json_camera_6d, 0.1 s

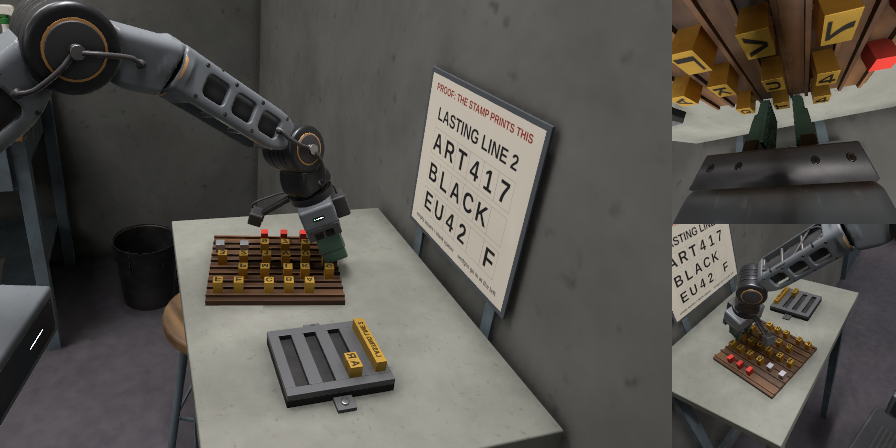R -5 40 946, 32 82 48, -12 -47 88, 22. Camera 1369, 8 -89 -45
{"arm": {"position": [-0.005, 0.040, 0.946], "rotation": [-0.941, 0.334, 0.049, -0.120, -0.468, 0.875], "gripper": 0.022}}

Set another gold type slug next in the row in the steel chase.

{"arm": {"position": [-0.005, 0.040, 0.946], "rotation": [-0.941, 0.334, 0.049, -0.120, -0.468, 0.875], "gripper": 0.000}}
